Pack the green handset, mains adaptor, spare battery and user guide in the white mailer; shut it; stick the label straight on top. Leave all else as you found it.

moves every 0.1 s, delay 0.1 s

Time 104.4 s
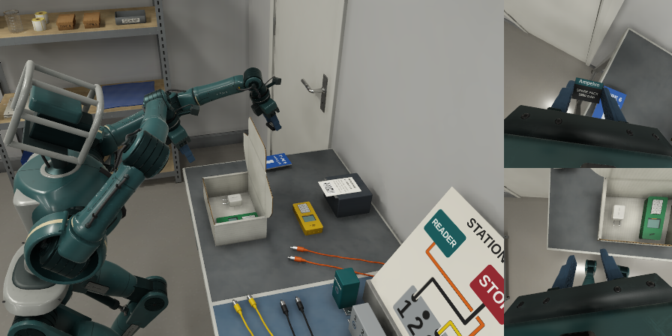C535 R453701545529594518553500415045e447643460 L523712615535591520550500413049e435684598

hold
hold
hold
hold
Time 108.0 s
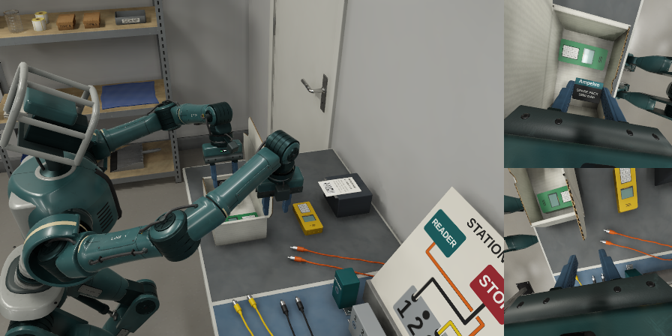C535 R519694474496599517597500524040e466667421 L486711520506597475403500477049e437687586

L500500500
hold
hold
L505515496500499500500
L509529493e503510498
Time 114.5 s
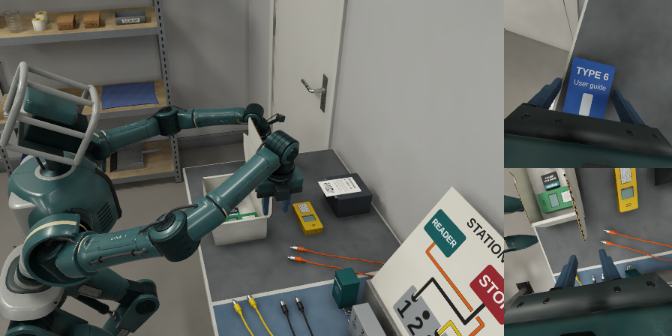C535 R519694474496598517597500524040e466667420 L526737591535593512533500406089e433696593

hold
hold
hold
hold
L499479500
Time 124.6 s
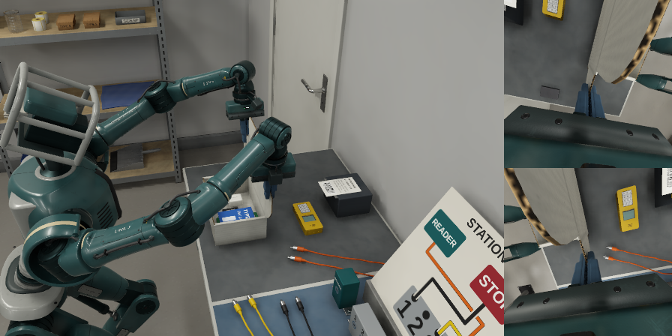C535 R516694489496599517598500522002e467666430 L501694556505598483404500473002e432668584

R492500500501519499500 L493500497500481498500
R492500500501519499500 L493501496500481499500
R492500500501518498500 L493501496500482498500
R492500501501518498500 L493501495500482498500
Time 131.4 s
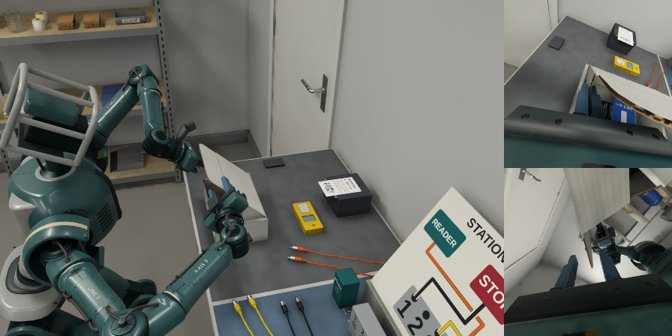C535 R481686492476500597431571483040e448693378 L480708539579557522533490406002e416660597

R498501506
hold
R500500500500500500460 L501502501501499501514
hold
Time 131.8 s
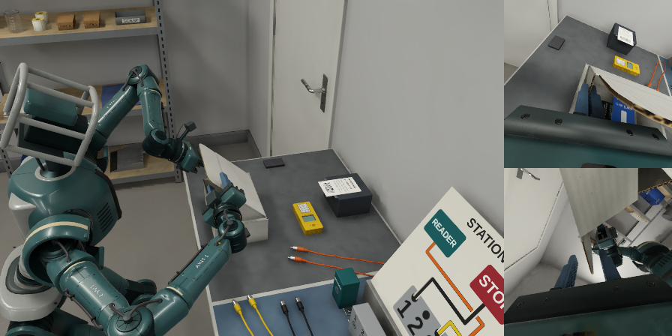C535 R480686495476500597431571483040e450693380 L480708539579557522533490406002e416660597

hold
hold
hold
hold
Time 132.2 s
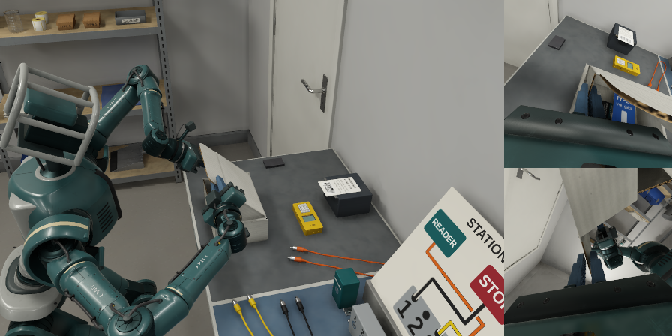C535 R480686495476500597431571483006e450693380 L480708539579557522533491406009e416660597

L501500500
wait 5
L501500500
hold
hold
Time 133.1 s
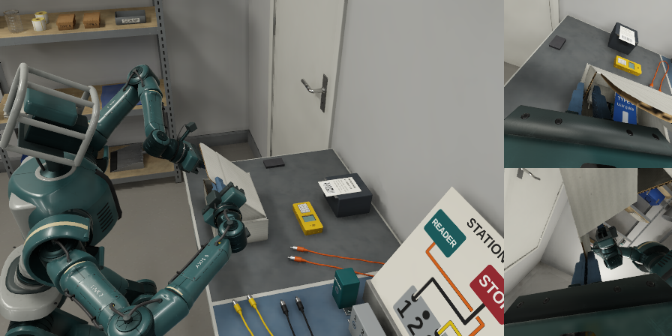C535 R480686495476500597431571483002e450693380 L481708539578557523534492406017e416660596

hold
L489491496
L478483495500502501500
L477482501502507504500
R501501500 L483485510505511507500e473497521
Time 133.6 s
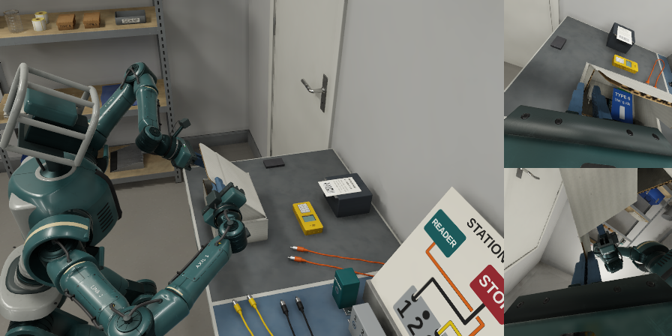C535 R480686495475500597431571483002e450693380 L475704538578558521531492405016e414658597

L489489515505514509500e470503525
R500502500500500499500 L493491515505515509500
R498504499502501492500 L497490513506515509500
R496506498503501485500 L501488510506515509500
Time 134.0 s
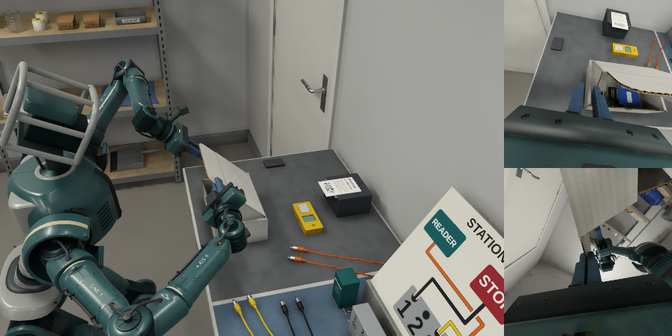C535 R480686495475500597433572483002e450692380 L470698544574566510511503401016e402659607

R496507498504501482500 L504486505505515509500
R496508498504501482500 L506485501505516510500
R497508498504501481500 L509484499506516510500
R497508498504501481500 L510483497506515509500
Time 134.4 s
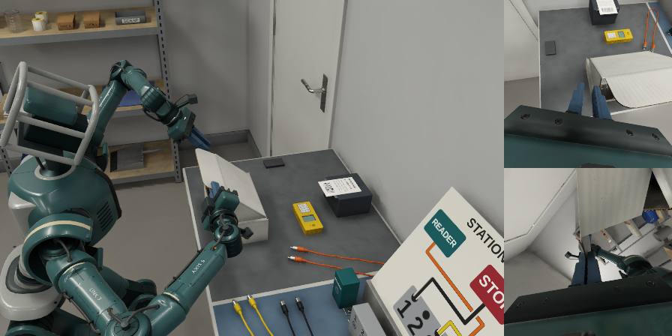C535 R478689494476500597454588489002e449695378 L472692546565576499487510401016e398661610

R497508498504500481500 L510484495506515509500
R498507499504500481500 L509485494506515509540
R498507499504500481500 L508489492506515509540
R498508499504500481500 L507492489505515508540
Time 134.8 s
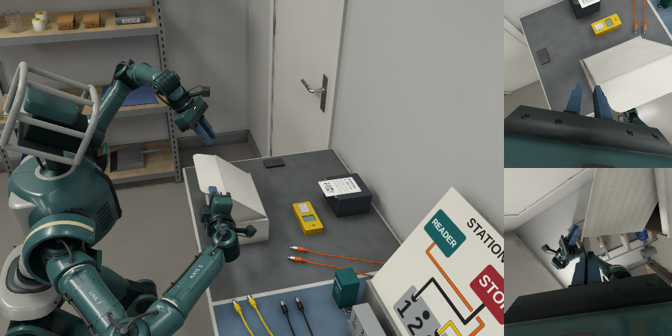C535 R477692494476500597479598495002e448698378 L476685544553584493463515408025e403659606

R498509499504500481500 L506497485505515508540
R499509500504500481500 L505501482506515509540
R500508500504500481500 L504503481506515509540
R500508500504500481500 L503505480505515509532e518495480
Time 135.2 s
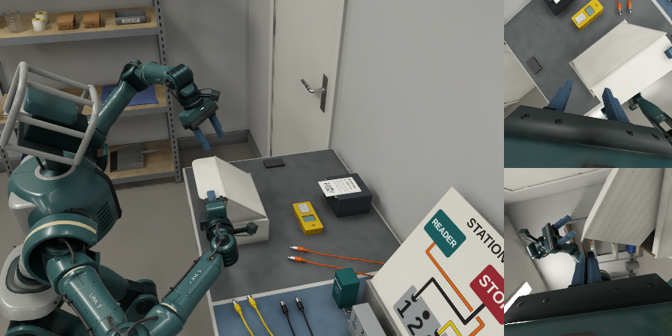C535 R476696493477500597507600502002e447701377 L479684537539591489441516421061e411657599

R501509500504500481500 L502506480505515509500
R501509500504500481500 L503505480506515508500
R502508501504500481500 L503505480506515509500
R502508501504500481500 L503505480505515509500
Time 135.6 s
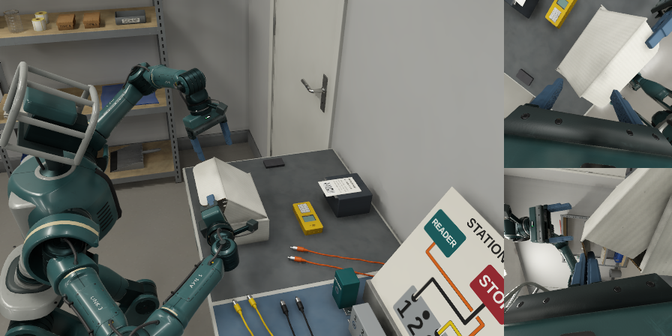C535 R476699493476499597534593509002e447704377 L480686528524596490422513439089e419655590

R502508501504500481500 L503505481505515509500
R503508501503500481500 L503505481506515509500
R503507501503500482500 L503506480506515509500
R503507501503500484500 L503508481505515508500
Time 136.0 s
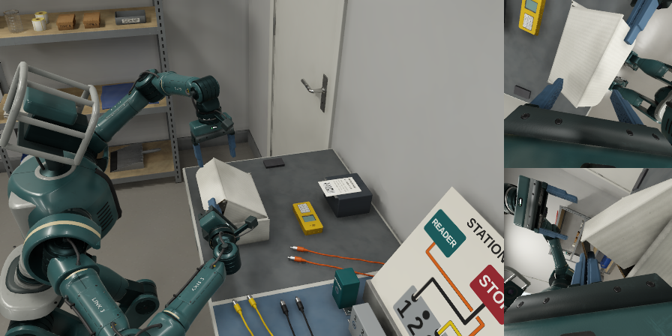C535 R477702494476500597559579515002e447707378 L481689519508599494409505459089e428656578

R501503500501500494500 L503516485504512507500
R499499500498501505500 L502524489503509505500
R498497500497501510500e499492498 L501528494502505503500
R497497499497500510500 L500527498
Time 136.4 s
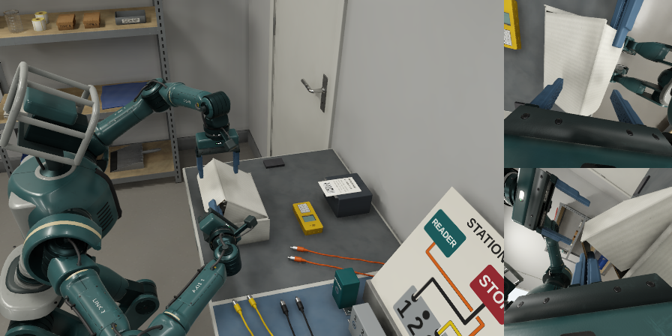C535 R477703494476500597561577515002e447709378 L482697513498600499403498475089e434659568

R498498499498500506500 L500517500
hold
hold
R500500500500500499511 L500500500500500500492
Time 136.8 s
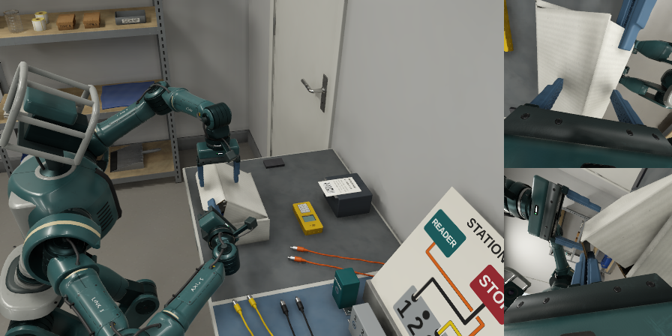C535 R477702494477500597555582514002e447707378 L482703513498600500403498476089e436662569

hold
hold
hold
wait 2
R504501486
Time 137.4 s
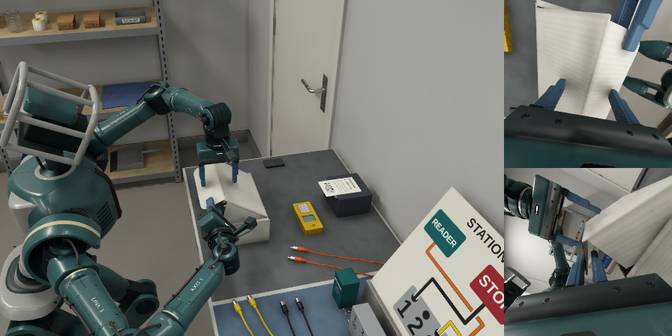C535 R477702494476500597556582514013e447707378 L482703513498600500403498476081e436662569

R509501472499501500486
R521502471495502501500
R532503479490504502500
R540503488486505503500 L501500501
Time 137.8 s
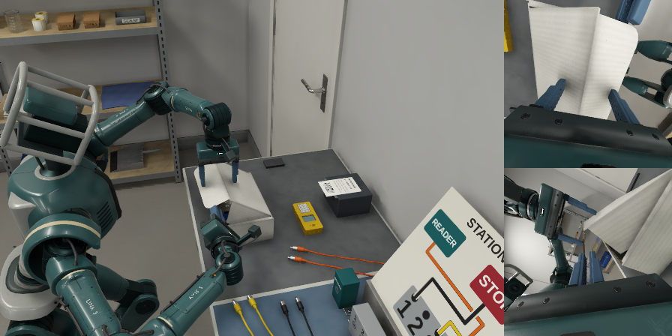C535 R481703485478503598555583510003e443705374 L482702513498600500403498476081e436662569

R544505493484506503500
R546507499483506503500
R545509503482507503500e524483522
R543511508483507503500e525481526 Le499499501
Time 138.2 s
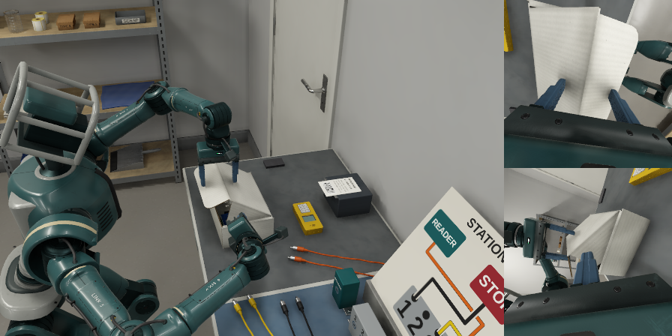C535 R500705481485524596552584487000e451701380 L482702513498600500403498476081e436662569

R541513512483507503500
R538516516483507503500
R533516520483507503500
R522516527483507503500
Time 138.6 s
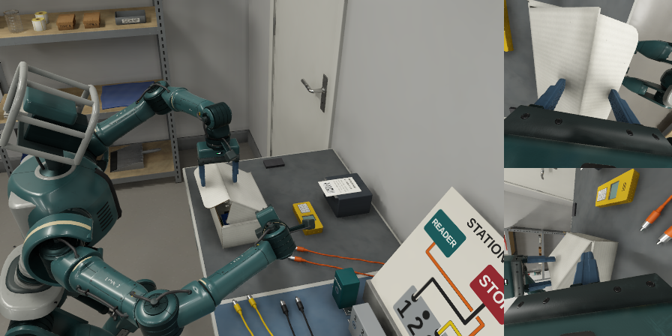C535 R518711486493548588545580460000e461694393 L482702513498600500403498476081e435662569

R511515533483507503500
R500516539483507503500
R492515542483507503500
R487514542484506503500
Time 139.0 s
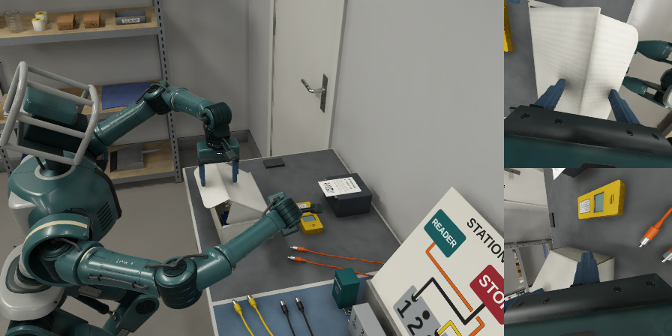C535 R524718500498568573536569437000e469686409 L482702513498600500403498476081e435662569

R485513538485505505500e505481541
R482511528490503508500
R480507518495502510500
R486504509498501507500
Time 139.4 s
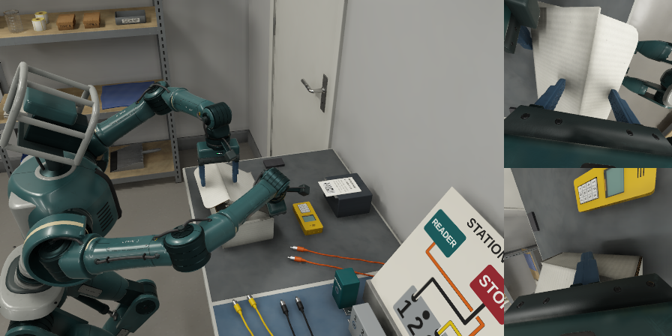C535 R517724516496582557526556421000e471679425 L482702513498600499403497476081e435662569

L501501500500500499500
R497501501500499501500 L501501500
hold
hold
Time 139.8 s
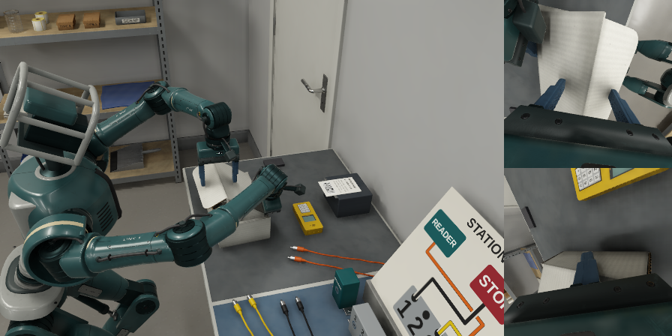C535 R514724518492583555522555420000e472679428 L482702513498600500403498476081e435662569

L505503500501500494496
L510506501502500490492
L510507501503500489500
L509507501502500490494
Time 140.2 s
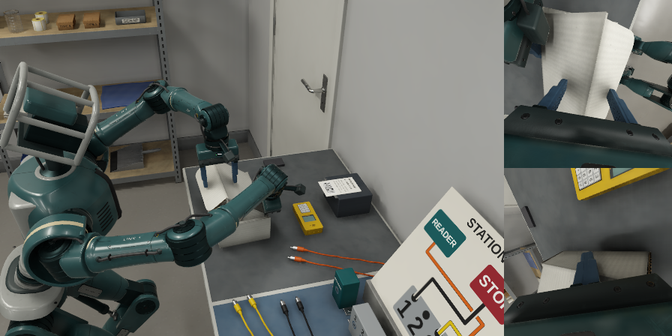C535 R514724518492583555522555420000e472679428 L483703513504600501403505476074e435662570

L508508501502500490500
L507509501502500489493
L505508501503500487500
L504507500503500486500
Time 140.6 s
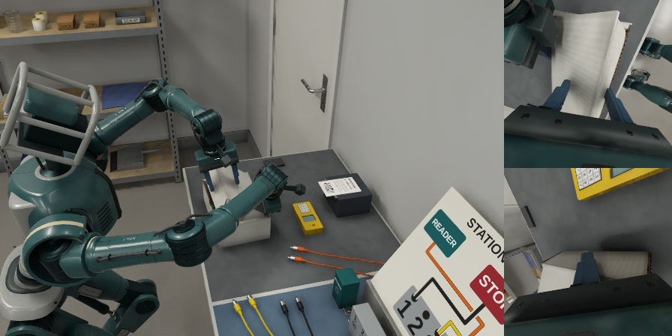C535 R514724518492583555522555420000e472679428 L486706514519598505405519476063e434661572

L501510500503500486500
L499512500503500486500e493493506
L498513500503500486500
L497512499503500488500
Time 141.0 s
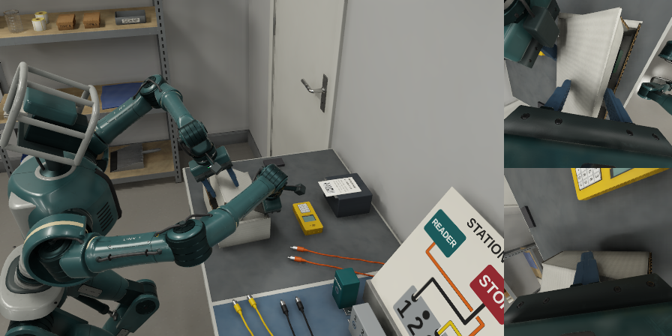C535 R514724518492583555522555420000e472679428 L486710513538592510411539478063e431659575

L498508499502501493500
L499504500
hold
hold
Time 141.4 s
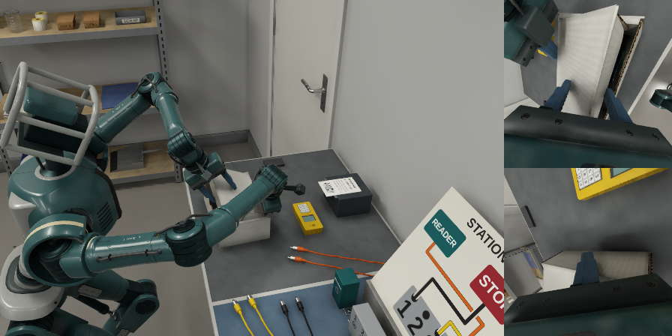C535 R513724518491583555522555420000e472679428 L485713513548587512416550479063e430657576

L496502500498498508508
L492503499496496514520
L492503498496497516500
L492503497497499514514
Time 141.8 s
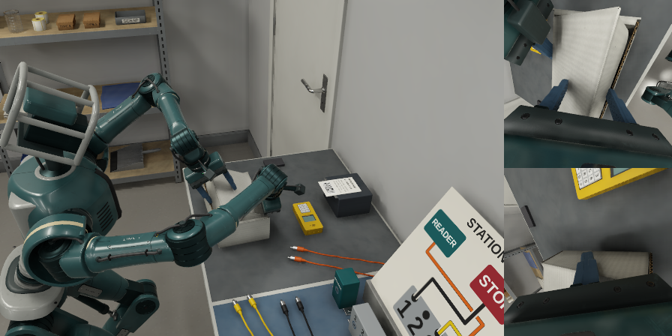C535 R513724518491583555522555420000e472679428 L483714513539592510412540475076e431659575

L492504497498500508500
R502498498 L494507498
R511483489501502500500 L495509499
R519469480502505499540 L496511499
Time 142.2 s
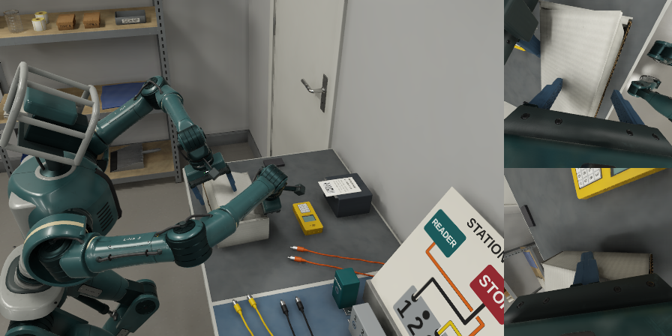C535 R513724518491583555522556420000e472679428 L481715512528596508408529473091e432660575

R520473486503510498540 L496512499500500502500
R519484498504515498540 L497512499
R517492506505518498540 L498512499
R515495508506518497540 L498511499
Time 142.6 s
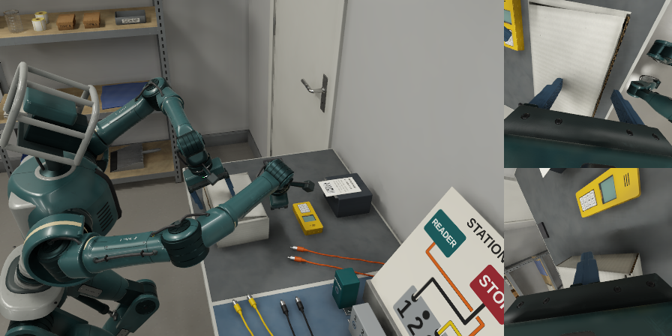C535 R522714513501581559512559420000e470676425 L480719512527596508408528473090e433662575

R515496509506518497540 L499509500
R515496508505518497540 L500507500
R514496509505518497539
R514496508506518497500 L499500500
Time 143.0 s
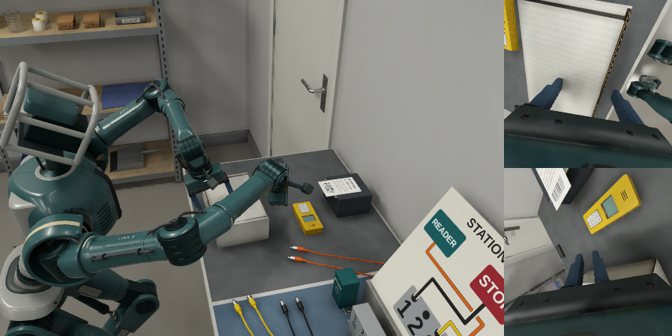C535 R528712517521575563492565425022e469673423 L480722512527596508408528473090e434663576

R515496508506518497500e495484508 L499484502
R514495508505517498500e493481512 L500466506500502500460
R514494507505517497500e493481515 L501463521500505500460
R514495507505518497500 L502472537500508500460
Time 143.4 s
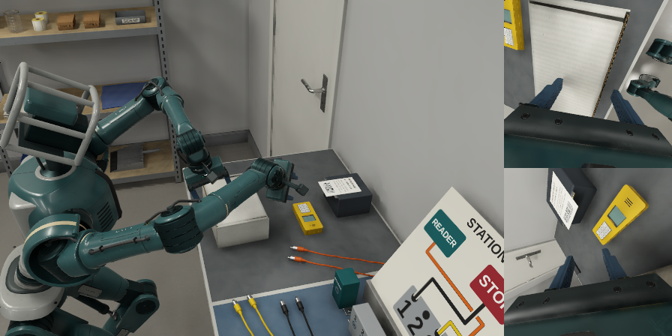C535 R535710520541569560476572434052e467666427 L480715513527596508407528475089e432661576

R514496508506518497500 L503479547500510499460
R514495507506518497500e493486522 L503484551500511499460
R513495506505518498500e496493520 L503486551500512499460
R514495506505519498500e498498520 L504487551500512499460
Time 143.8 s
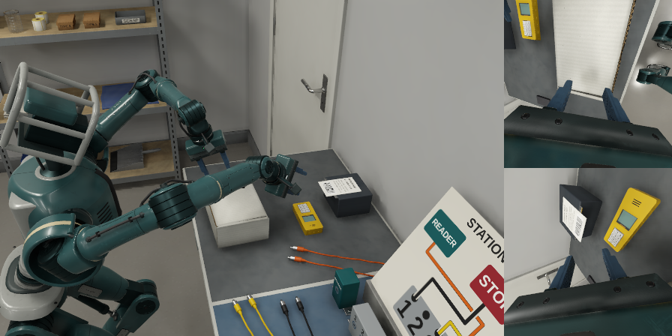C535 R541709523559562552463578449052e464659436 L481705532529596503405529488053e423662592

R514495506506519497500e500502520 L503486552500512499460
R513496506506518497500e502507518 L503487548501511500465
R513497505506518498500e504512518 L502492530501506500500
R513497505506518498500e505515519
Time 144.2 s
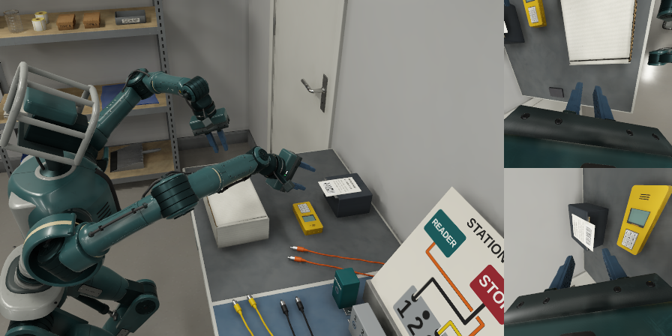C535 R546707526573556539455583467052e464660444 L482699554531595498405531505017e412666604

R512496504505517497500e505516519
R510497504504515497500e503515519
R507499503503510498500e502512513 L500500500500500500500
R503499501501505499500e502508506 L500500500
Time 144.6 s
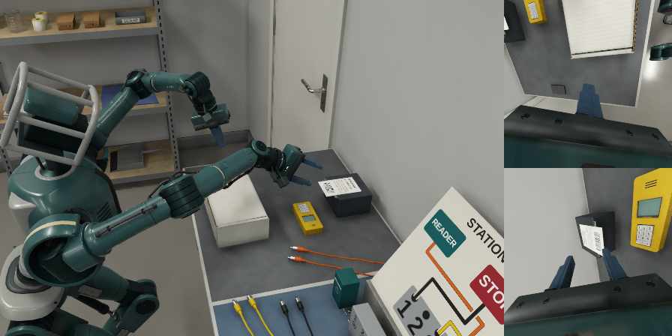C535 R552705528583551523451586485052e466667452 L482698557531595498405531507000e411667605

R501499499501502500500
hold
R500500500500500500500
hold
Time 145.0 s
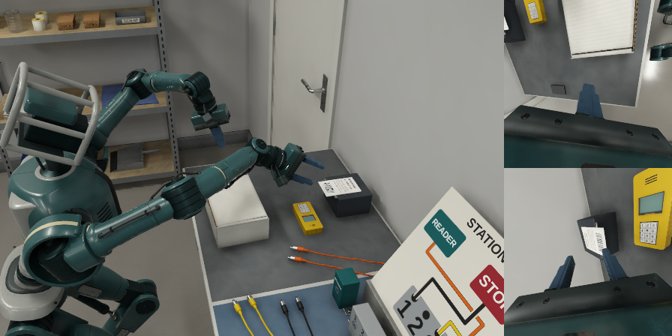C535 R553705528584550520451587489052e466669454 L482698557531595498405531507000e411667605

hold
R506512503
R511523505
R513527506e506526509
R513522505500499500500
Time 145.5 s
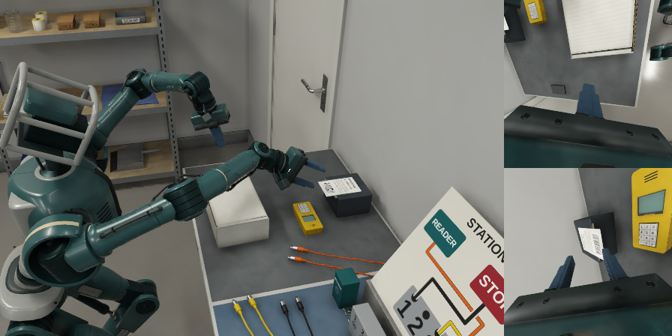C535 R555710530584550520451586489052e467673456 L482698557531595498405531507000e411667605

R513516504
R512509503
R507504502
R502502501
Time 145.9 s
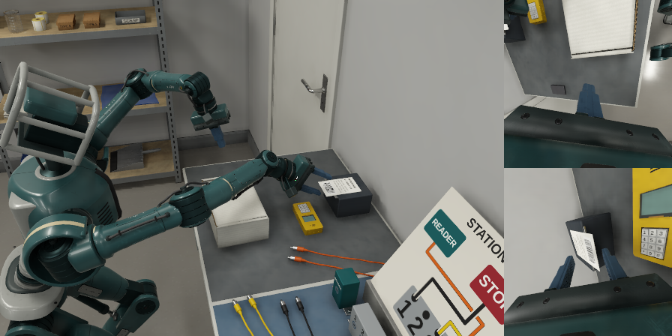C535 R561717531584550520451586488052e468681461 L482698557531595498405531507000e411667605

R500500500
hold
R501500499500500500460
R500500500500500500460
R500500500500500500460
